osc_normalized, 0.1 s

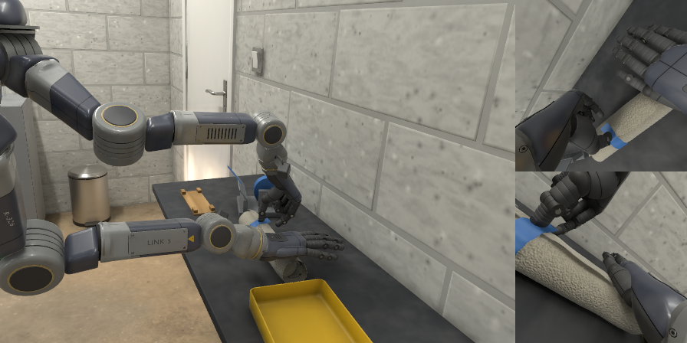R 630 -70 -4, 47 1 -88, 88 1 47, 28, tips 51 105 74, 27 143 97, 4 153 102, -18 145 97, -39 118 91. L 615 64 59, -33 22 -92, -94 2 35, 20, tips 15 -21 123, 15 -68 125, 6 -43 74, -9 -40 66, -21 -39 59. Base. Camera 257 -754 483, 34 88 -32, 94 -34 5

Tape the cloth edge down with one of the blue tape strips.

[0.000, 0.000, 0.000, 0.000, 0.000, 0.000, 0.42, 0.000, 0.000, 0.000, 0.000, 0.000, 0.000, 0.000, 0.000, 0.000, 0.000, 0.000, 0.000, -0.002, 0.009, -0.008, -0.011, -0.003, 0.018, -0.017, -0.038, 0.007, 0.41, 0.000, 0.000, 0.000, 0.000, 0.000, 0.000, 0.000, 0.000, 0.000, 0.000, 0.000, 0.000, 0.000, 0.000, 0.000, 0.000, 0.000, 0.000]
